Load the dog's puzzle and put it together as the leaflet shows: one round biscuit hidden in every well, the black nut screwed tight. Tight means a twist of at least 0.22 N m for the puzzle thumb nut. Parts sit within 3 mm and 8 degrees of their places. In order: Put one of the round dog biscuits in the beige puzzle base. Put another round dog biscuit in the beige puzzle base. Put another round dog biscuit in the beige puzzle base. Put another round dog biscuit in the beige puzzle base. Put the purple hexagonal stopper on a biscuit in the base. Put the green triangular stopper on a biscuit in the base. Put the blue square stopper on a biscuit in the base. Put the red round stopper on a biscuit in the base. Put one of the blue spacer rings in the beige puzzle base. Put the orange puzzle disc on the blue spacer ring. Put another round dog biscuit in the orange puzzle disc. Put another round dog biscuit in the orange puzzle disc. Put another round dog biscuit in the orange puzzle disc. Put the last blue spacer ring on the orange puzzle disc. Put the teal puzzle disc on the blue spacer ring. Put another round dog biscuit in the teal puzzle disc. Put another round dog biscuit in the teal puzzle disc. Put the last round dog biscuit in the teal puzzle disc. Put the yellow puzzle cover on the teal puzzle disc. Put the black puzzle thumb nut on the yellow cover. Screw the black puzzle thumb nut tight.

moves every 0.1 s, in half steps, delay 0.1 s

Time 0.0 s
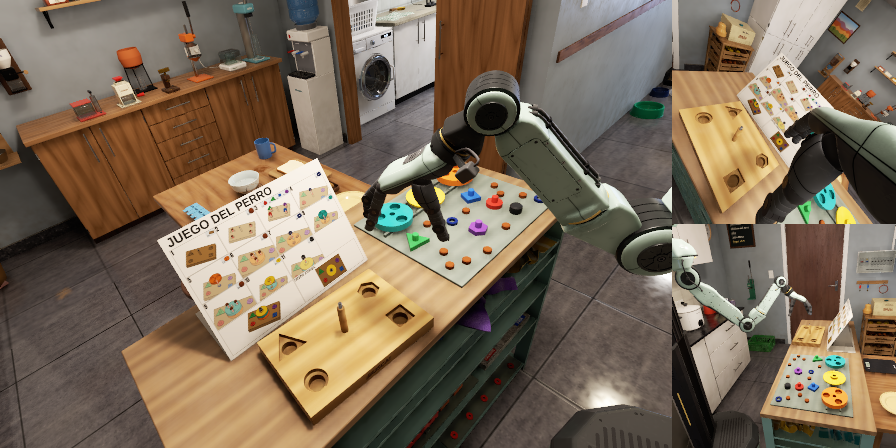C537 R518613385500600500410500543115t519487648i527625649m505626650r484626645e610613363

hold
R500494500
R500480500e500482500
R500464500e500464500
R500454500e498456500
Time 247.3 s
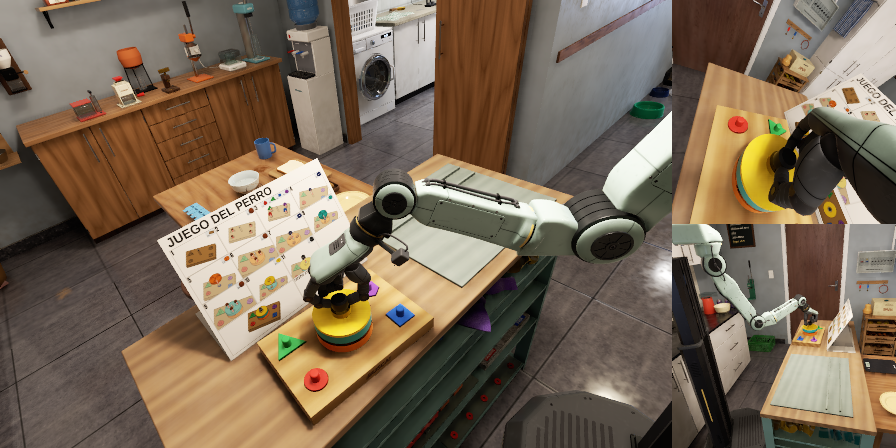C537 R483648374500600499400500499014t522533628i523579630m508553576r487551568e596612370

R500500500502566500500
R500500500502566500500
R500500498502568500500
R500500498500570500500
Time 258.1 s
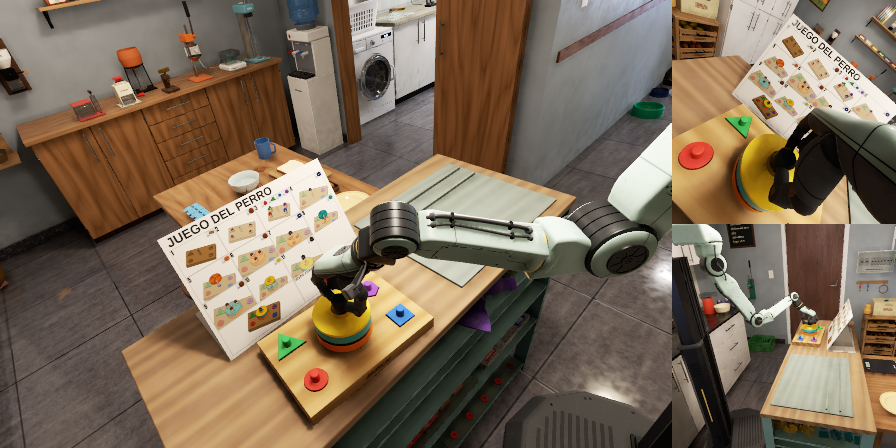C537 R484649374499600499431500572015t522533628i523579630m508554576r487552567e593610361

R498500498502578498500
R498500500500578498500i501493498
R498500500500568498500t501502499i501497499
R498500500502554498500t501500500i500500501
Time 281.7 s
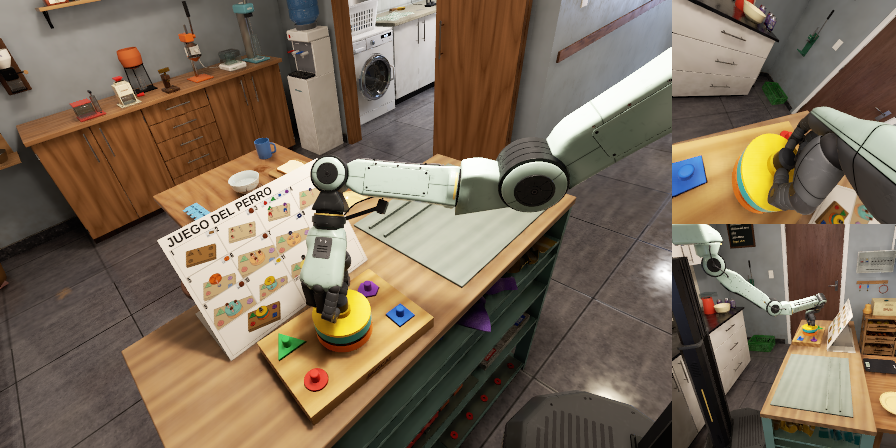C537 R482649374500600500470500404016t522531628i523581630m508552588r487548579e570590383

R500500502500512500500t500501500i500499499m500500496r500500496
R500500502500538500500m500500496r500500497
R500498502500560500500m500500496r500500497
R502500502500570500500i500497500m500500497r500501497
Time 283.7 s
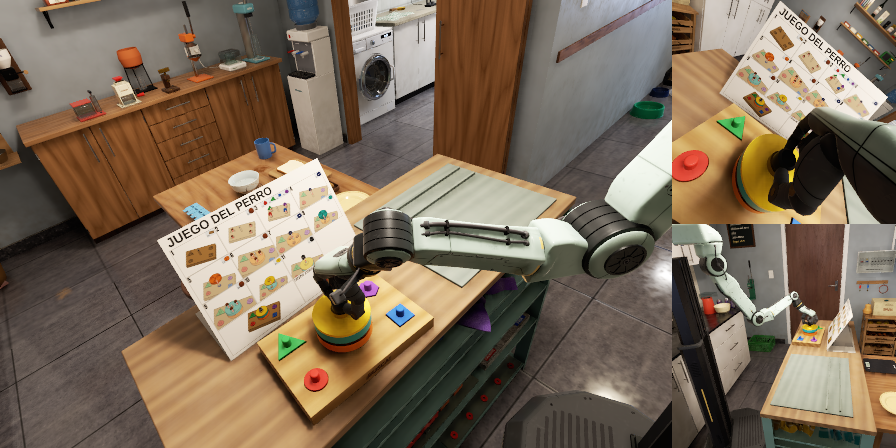C537 R484649374499600500442500581015t522532629i523579630m508554576r487552568e590608359

R500500500500560498500t500501500i500499500
R500500500500538498500t500499500i500501500
R498502502500500498500
R498502502500464498500t500499500i500501500
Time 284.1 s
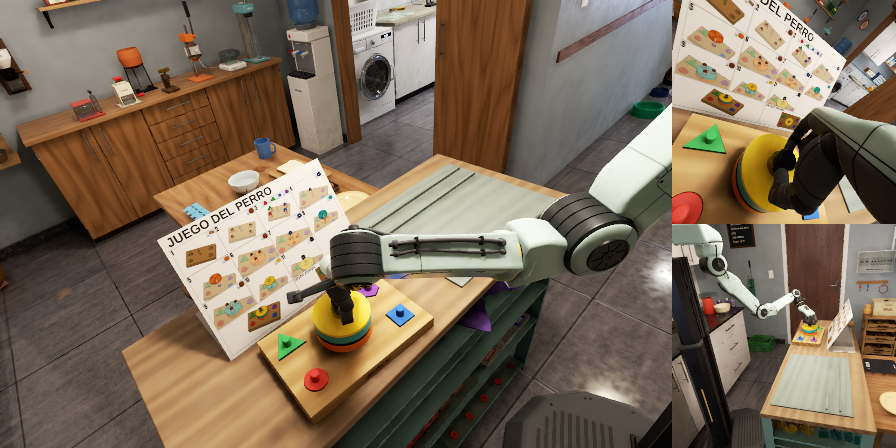C537 R484649373499600500481500598017t522531629i523580631m508554576r487552568e579601356

R501502504500440498500t501499500i500501500
R501502504500426500500t500496501i499504500
R501502504498424500500t500496501
R500500502498428500500t500497499m500500501r500500501
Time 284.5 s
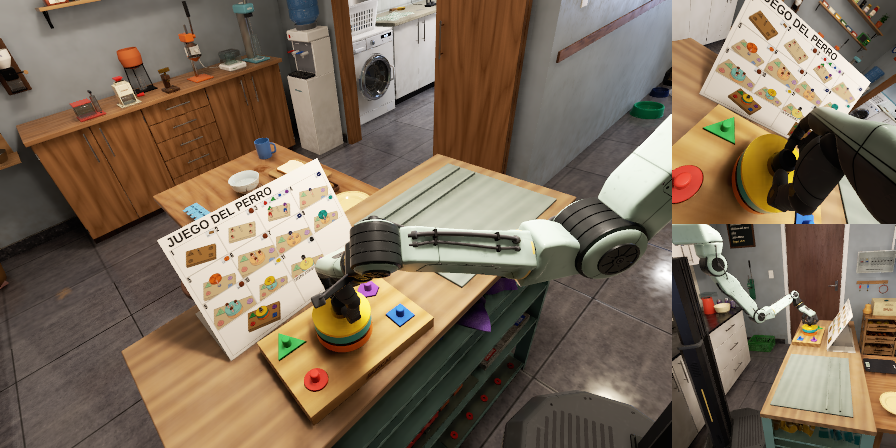C537 R484649374500600501445500584020t522529629i523582631m508554576r487552568e588607359

R498500500498430500500t500500499m500499506r500498505
R498502500498432500500t500501499m500499507r500497508
R498500500498432502500m500500507r500497508
R500500500498434502500t500501500m500500507r500499506
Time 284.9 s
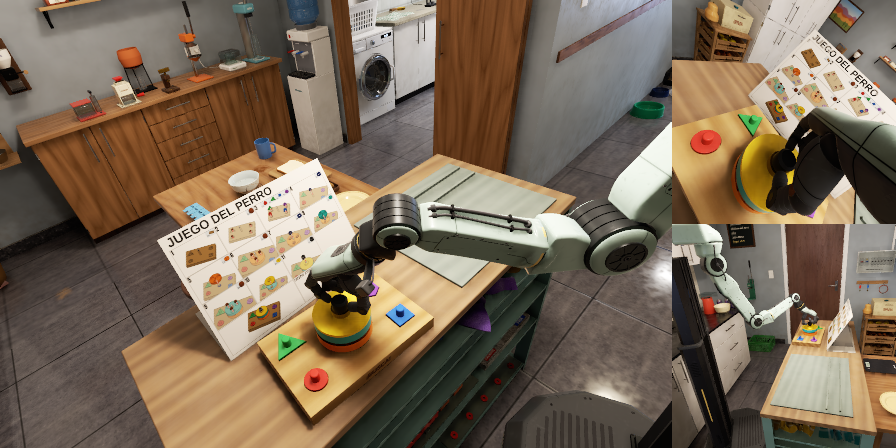C537 R483649374501600500411501545023t522527629i522584631m508553581r487550573e596611364

R498500502498434502500m500499506
R498500500498434500500r500500502
R498500500498434500500
R498498500498434500500
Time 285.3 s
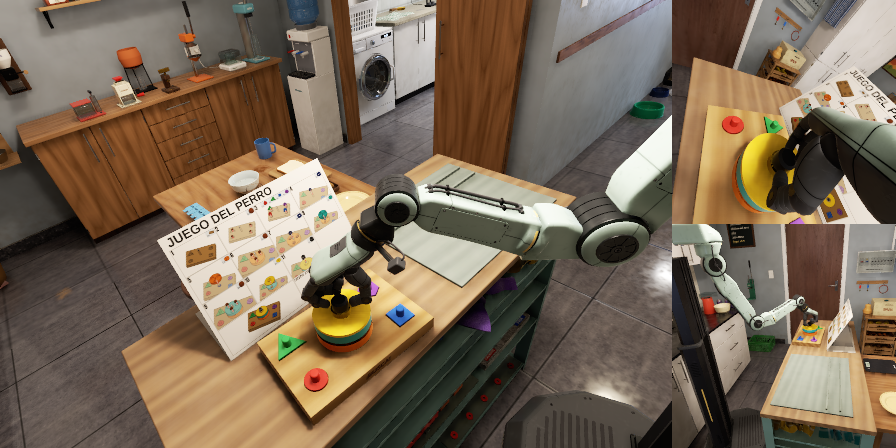C537 R483649374500600501400500497022t522528629i522584631m508552589r487549579e596612370

R498498500498432500500
R498498498498432500500t500504500i501496500m500500501
R498498498498434500500t500505500i501495500
R498498498498450500500i501495500
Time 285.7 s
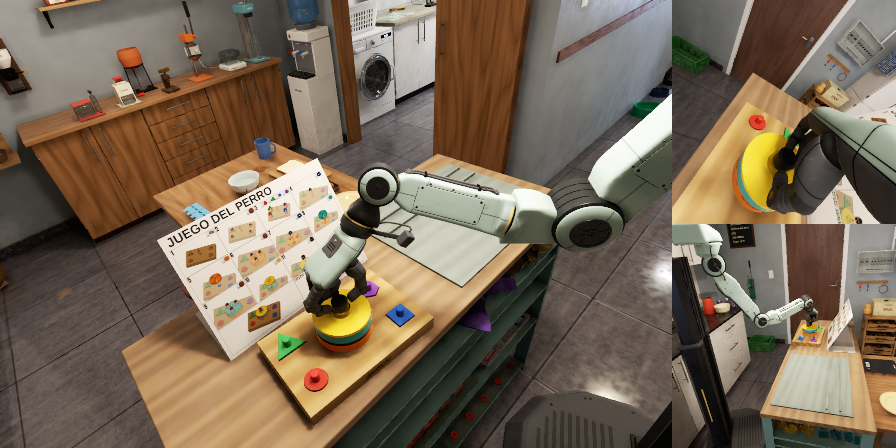C537 R483649374500600501414501449020t522529629i523583631m508552589r487549579e589607376

R500498500498476500500t500501500
Rt500500499i500497498m500500499
Rt500503498i501495497m500500496r500500497
Rt500504498i501494497r500500496
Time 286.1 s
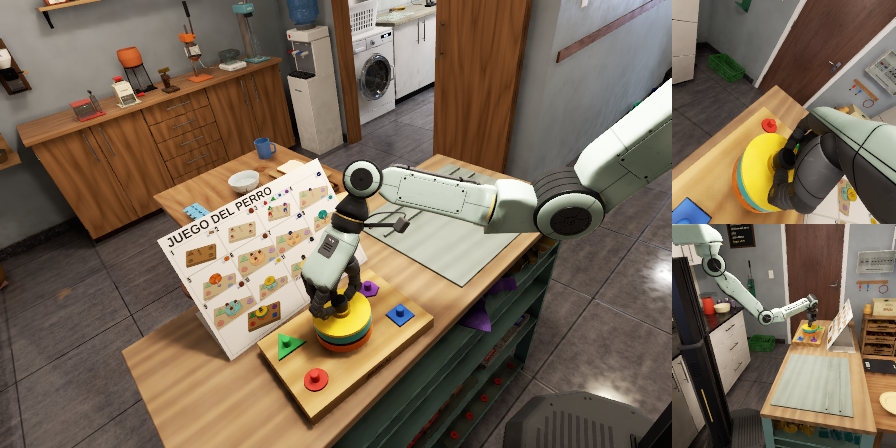C537 R483649374500600500428500431016t522531629i523580631m508552590r487549579e584603378

R500498502498514500500t500506498i501492497m500500496
R500498502500542500500m500500496r500500497
R502498502500562500500t501508498i502491497m500500496r500500497
R504498499500566502500m500500496r500500497
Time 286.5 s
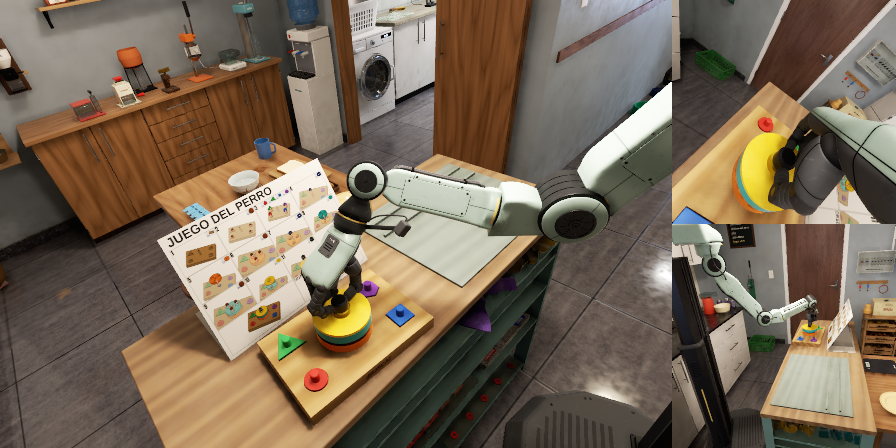C537 R482649374500600500418500442014t522532628i523578630m508552584r487549575e587606377

R502500500500566502500i501491497m500500496r500501497
R502500500500566500500m500500496r500501497
R502500500502564500500
R502500500502564500500m500501498r500501497
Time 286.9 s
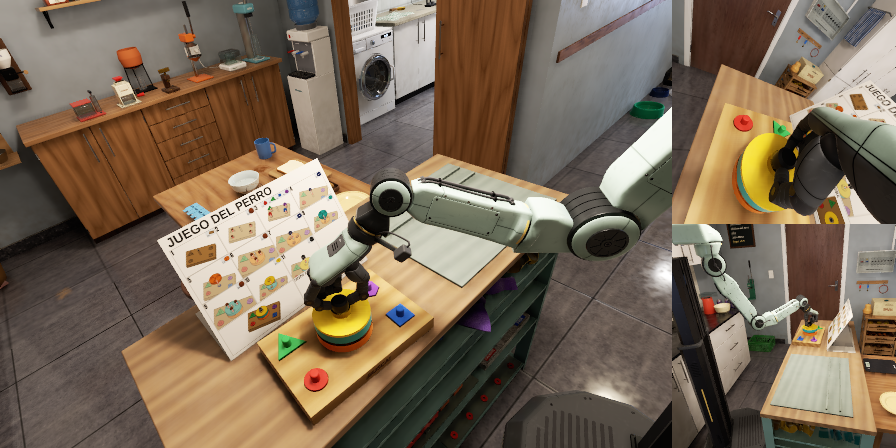C537 R483649374500600499401500489014t522533629i523578630m508552579r487549571e595611371

R502500500502564500500
R500500498502564500500
R500500498502564500500m500501499r499501499
R500500498500566500500
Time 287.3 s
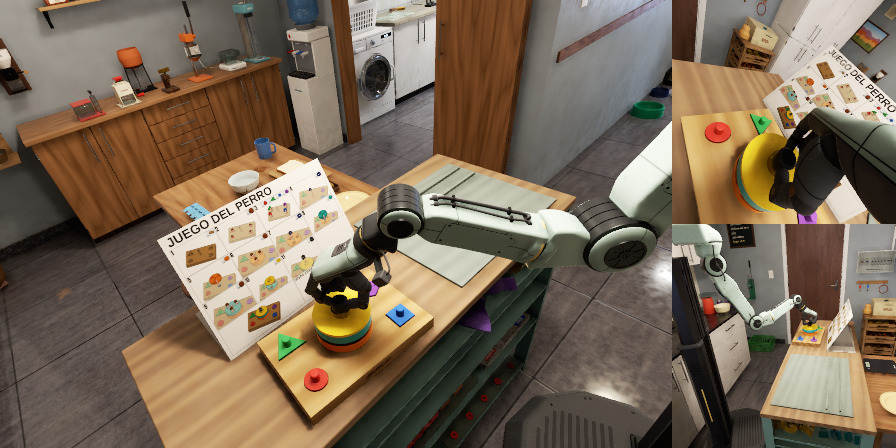C537 R484649374500600500407500537014t521533629i523578630m508553577r487550568e597612365

R500500498500568500500
R500500498502568500500
R500500500502560498500
R498500500502534498500
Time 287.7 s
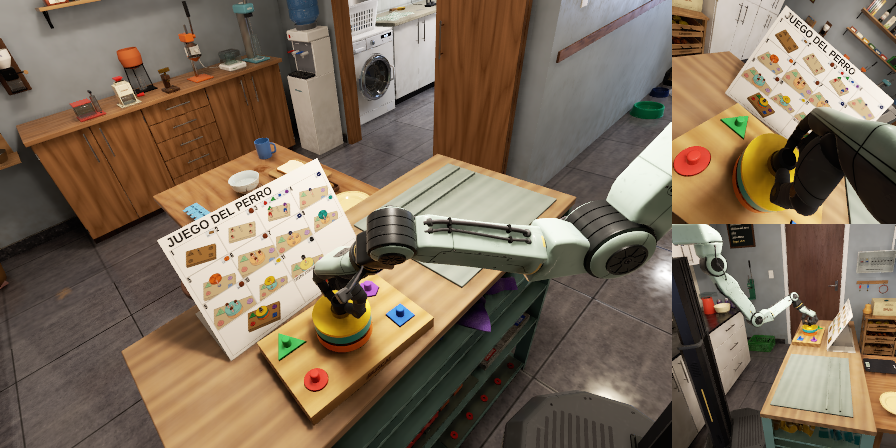C537 R484649374499600499436500577014t520533629i523578631m508554576r486551567e591609360

R498500500
hold
hold
Rt505508497
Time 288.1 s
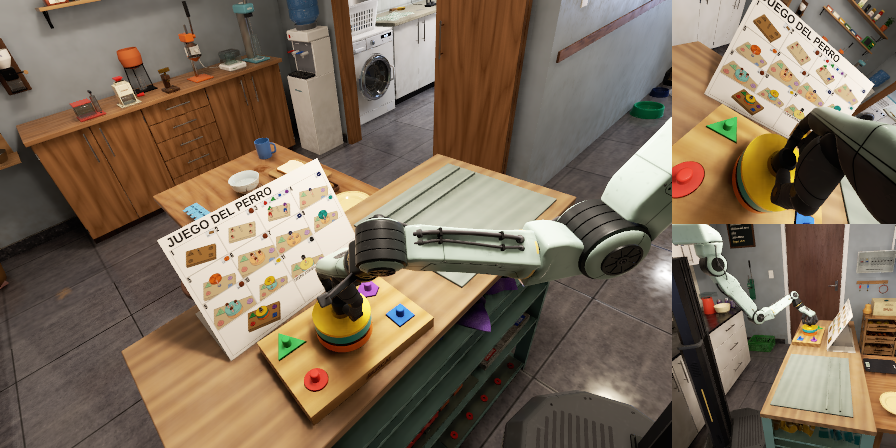C537 R484649374499600500448499585014t520533629i523578631m508554576r486551567e588607359

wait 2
Rt503505498i501494498
Rt500501500i500499500
Rt500499500i500501500
hold
Rt501499499i500501499
Rt501499500i500501500
Rt500496500i499504500
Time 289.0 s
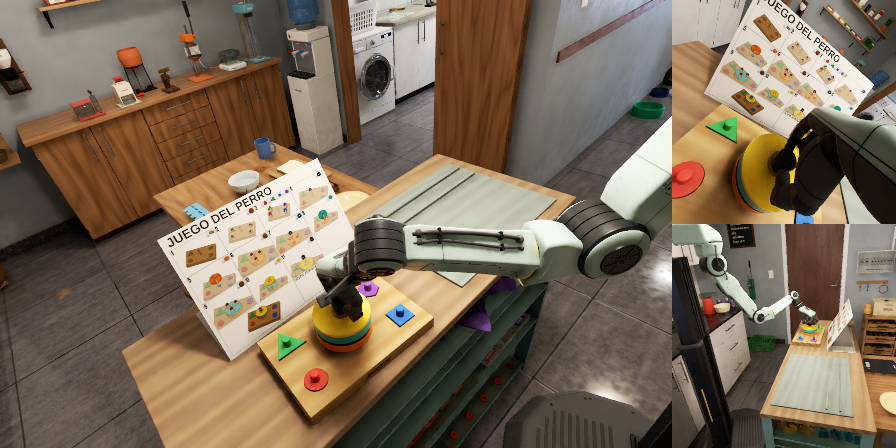C537 R484649374500600500448499586016t519532629i523580631m508554576r486551567e588607359

Rt501492501i499507500m500499505r500498504
Rt502493500m500500507r501497507
Rt502498500m500500507r501497508
Rt501501499m500500507r500499507
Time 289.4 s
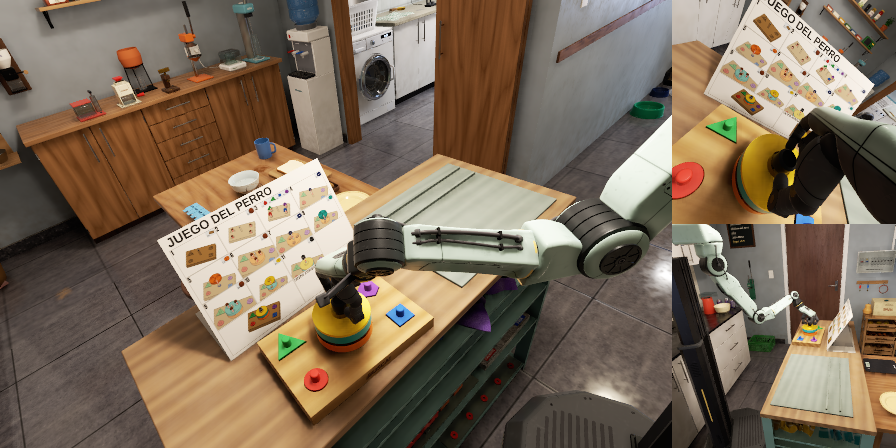C537 R484649374500600500448500586025t520525629i522585631m508553579r486550570e588607359

Rm500499506r500500505
hold
Rm500499502
hold
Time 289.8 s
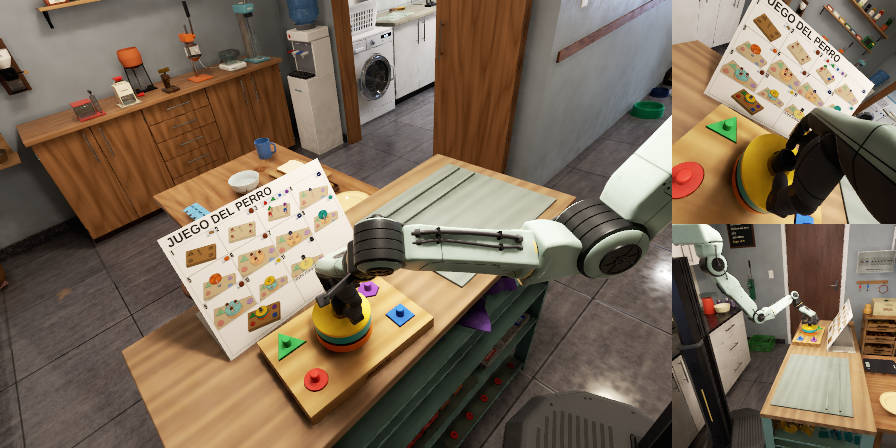C537 R484649374500600500448500586026t522525629i522587630m508553589r487548579e588607359

hold
R500500500500482500500t500502500i500498500
R500498502500460500500
R500498502500444500500t501504500i501496499m500500498r500501498
R500500502498434500500t501502500i500499500m500500501r500500501
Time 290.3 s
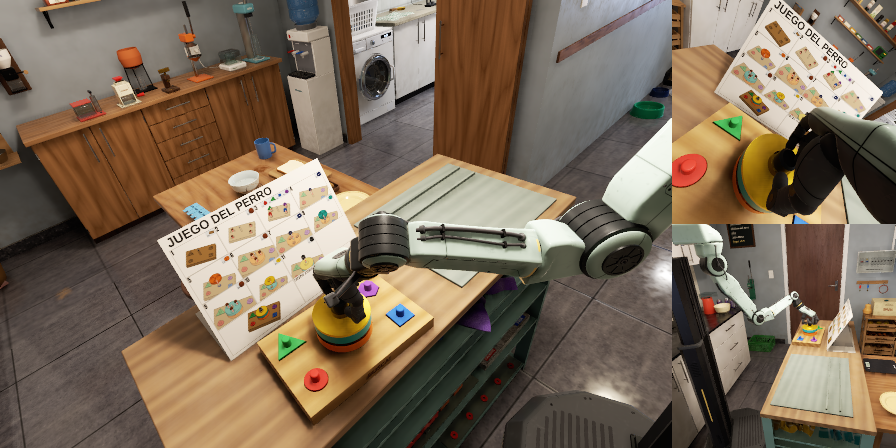C537 R484649374500600500437500577024t522526629i522586630m508552589r487548579e591609360

R498500502498432500500i500498500m499500500r500500501
R498500500500434502500i500501500m500500501
R498500500500436502500i500501500
R498500500498436500500
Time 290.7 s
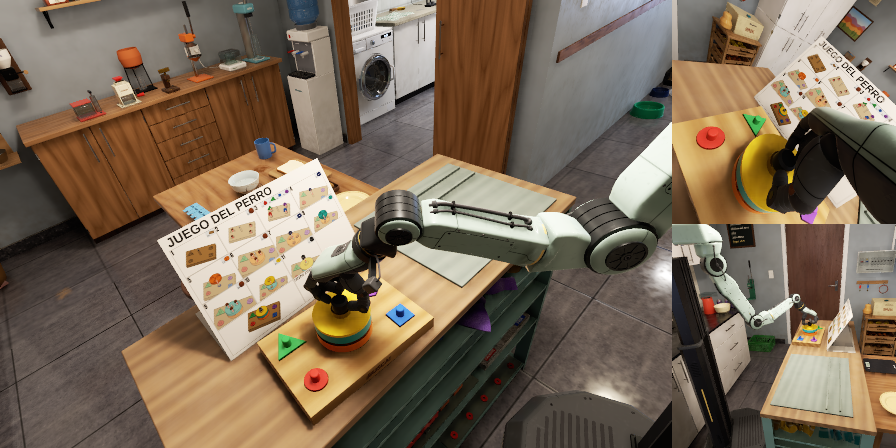C537 R483649374500600501407500537020t523528629i523584630m508552589r487548580e597612365

R498498500498434500500t500501500i500498500
R498498500498434500500t500505500i501495500
R498500500498440500500
R498500500498464500500t500502500i501495500
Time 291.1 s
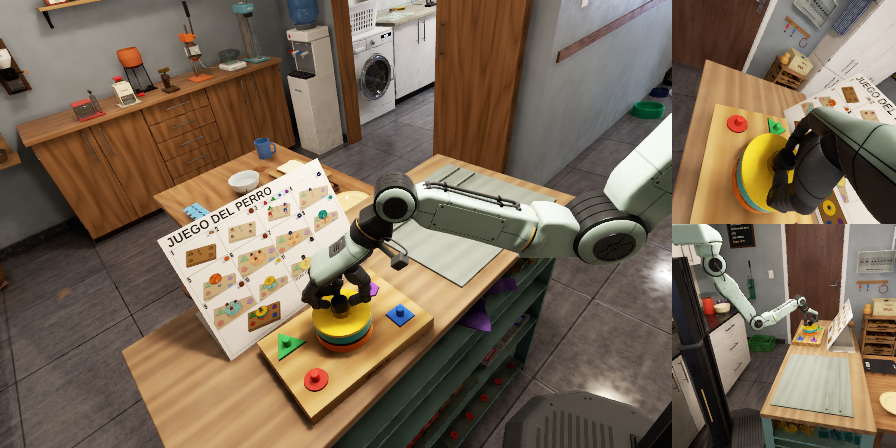C537 R483649374500600501401500489018t523530629i523582630m508552589r487548580e595611370

R498500500498488500500t500499500i500499500
Rt500502498i500497498m500500498r500500498
R502500500t500506497i500495497m500500496r500500496
R502500500500504500500t500507497i501494497
